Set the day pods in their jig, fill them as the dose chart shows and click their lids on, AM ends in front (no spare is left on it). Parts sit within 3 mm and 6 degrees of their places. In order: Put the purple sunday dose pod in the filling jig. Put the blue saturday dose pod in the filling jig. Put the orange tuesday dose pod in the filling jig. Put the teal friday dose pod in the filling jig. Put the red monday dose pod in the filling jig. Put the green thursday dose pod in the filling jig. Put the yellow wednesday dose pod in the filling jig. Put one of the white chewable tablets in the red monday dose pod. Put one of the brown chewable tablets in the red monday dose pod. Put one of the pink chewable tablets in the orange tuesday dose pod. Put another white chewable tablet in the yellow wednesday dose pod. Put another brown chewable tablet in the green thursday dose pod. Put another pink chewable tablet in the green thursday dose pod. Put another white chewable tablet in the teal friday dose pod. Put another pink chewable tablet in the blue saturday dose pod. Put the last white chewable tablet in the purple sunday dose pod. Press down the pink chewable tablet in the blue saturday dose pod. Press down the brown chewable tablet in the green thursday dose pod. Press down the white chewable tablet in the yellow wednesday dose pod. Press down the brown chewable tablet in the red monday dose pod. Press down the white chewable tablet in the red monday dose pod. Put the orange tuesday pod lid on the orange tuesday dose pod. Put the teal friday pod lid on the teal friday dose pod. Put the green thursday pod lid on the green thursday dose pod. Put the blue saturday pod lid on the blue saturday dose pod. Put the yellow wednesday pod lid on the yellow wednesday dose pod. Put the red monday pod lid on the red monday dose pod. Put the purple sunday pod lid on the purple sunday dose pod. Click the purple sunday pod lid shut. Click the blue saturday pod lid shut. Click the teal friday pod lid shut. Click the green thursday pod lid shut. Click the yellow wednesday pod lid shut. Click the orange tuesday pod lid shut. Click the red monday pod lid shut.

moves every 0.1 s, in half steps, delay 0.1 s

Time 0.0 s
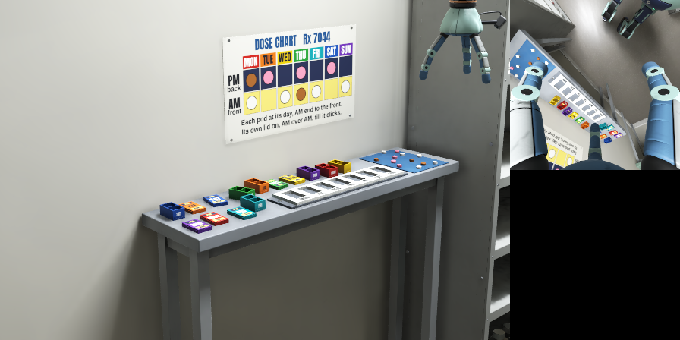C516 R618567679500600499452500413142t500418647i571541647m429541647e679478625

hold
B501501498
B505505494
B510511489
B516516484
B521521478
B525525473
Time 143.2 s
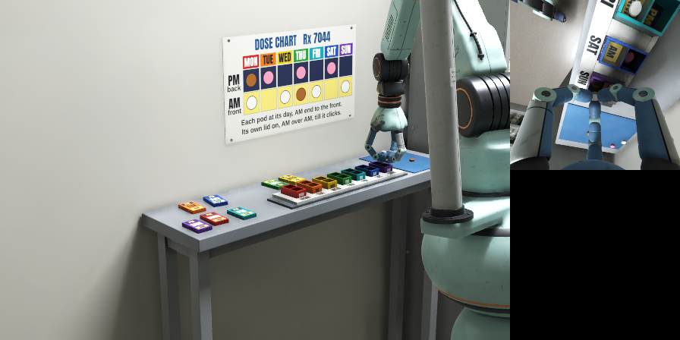C516 R584631722501600501452499588008t500487632i511506632m490505633e594501669

R496512500
R500508502
hold
R500500500
hold
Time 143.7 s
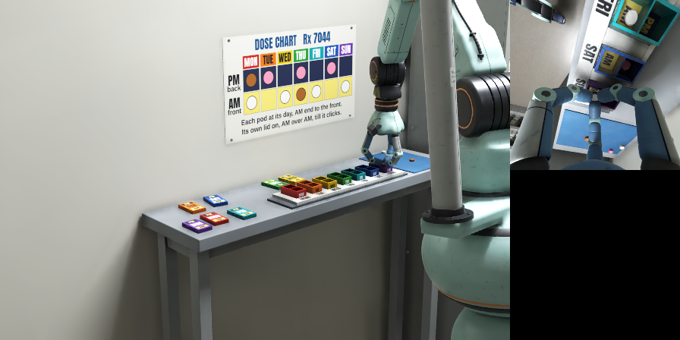C516 R583633722500600501452500588008t500487632i511506632m490505633e594501670

hold
R500500498
Rt500504498i495497496m505497496
R500500498t500501499i498499499m502499499
Rt500499500i501501500m499501500
Rt500496500i503502500m497502500
Rt500494500i505503500m495503500
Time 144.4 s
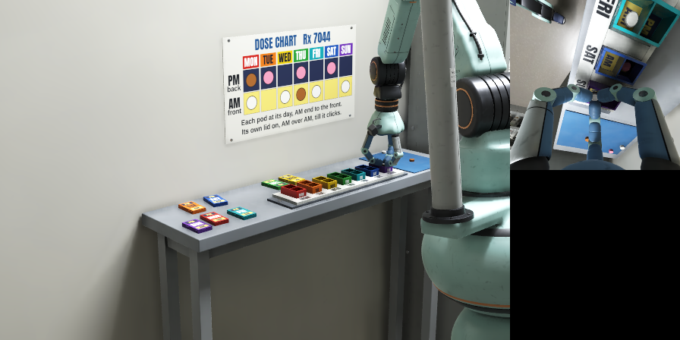C516 R583633721500600501452500588009t500487632i511506632m490506633e594501670

Rt500494500i505503500m493504500
Rm495503500
hold
R500498500
R500486500
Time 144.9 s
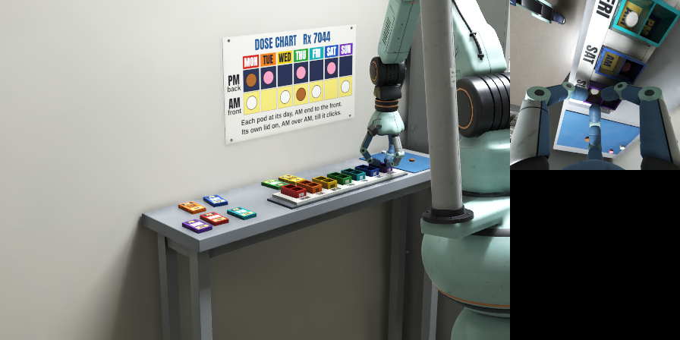C516 R583633721500600501452500588022t500480632i516509632m483510633e594501670

R498472500t500495500i505503500m495503500
R498470500t500486503i515509506m485509506
R498476504500498500500t500481510i524514514m476514514
R493486510500496500500t500467513i530517513m471517513
R487496515498494500500
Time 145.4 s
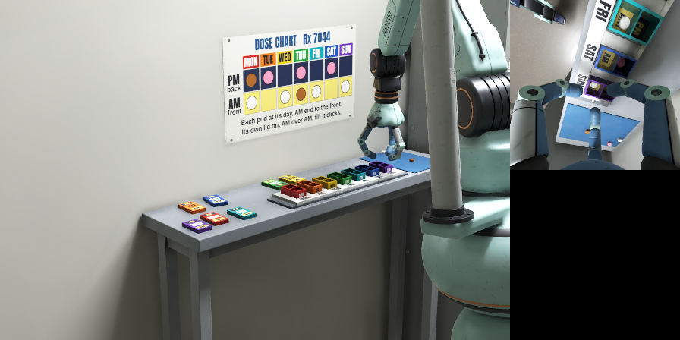C516 R583627722500600501451499587059t500465639i533519642m467519642e594498666

R485502517498492500500t500483505
R485502519500492500500
R483500521500490500500
R483500521500490500500t500498499
R483500521500492500500
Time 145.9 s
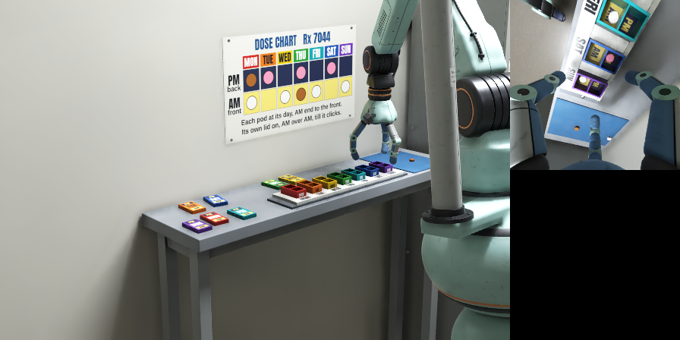C516 R578627727500600500444500583099t500443647i550529647m450529647e592502670

R485500519500492500500t500499500
R485500519500490500500
R485500519500492500500
R489500513500494500500
R493500508
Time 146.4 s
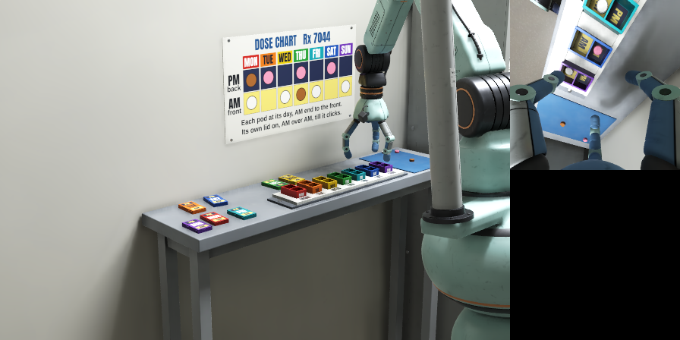C516 R574627732500600500438501578100t500442647i550529646m450529647e591504672

R496500504
hold
hold
hold
R490502497
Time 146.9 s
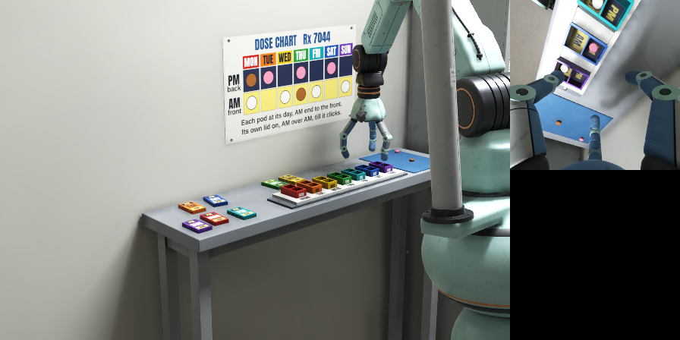C516 R574627733500600500437501578100t500442647i550529646m450529647e590505672

R474502494
R453504489
R437504486
R445506488
R462508491
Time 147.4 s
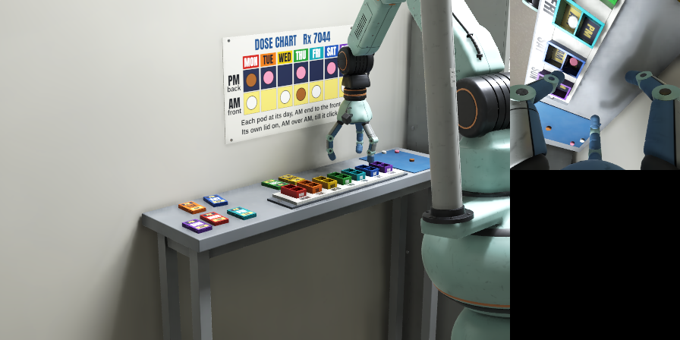C516 R562628730501600500437501578100t500442647i550529646m450529647e585506672

R482518495
R494526498500500502500
R498526500
R500518500
R500510502
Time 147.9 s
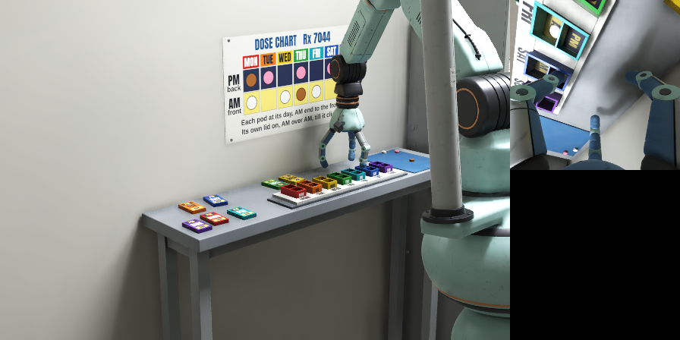C516 R559633730500600499437500578100t500442646i550529646m450529647e583509674

R502506502
R502504504
hold
R502498502
R502490502
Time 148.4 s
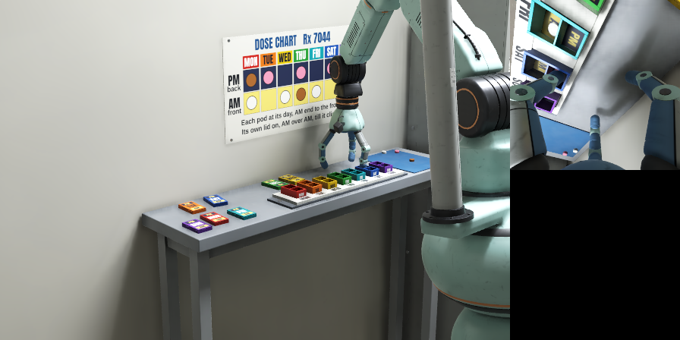C516 R559633730500600499437501578100t500442646i550529646m450529647e583510674

R500478502
R500472500
R500474500
R500482500
R500492500
